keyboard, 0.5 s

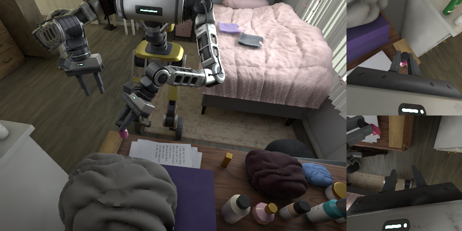R -267 417 483, 14 97 -19, -98 10 -17, 40. L -156 461 365, -58 67 -47, -63 0 78, 18. Camera 589, 3 74 67, 100 -4 0

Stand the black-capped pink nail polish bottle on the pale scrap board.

R> a11 f31 s41 i11 e13 j5 L> a49 f34 w12 e3 x18
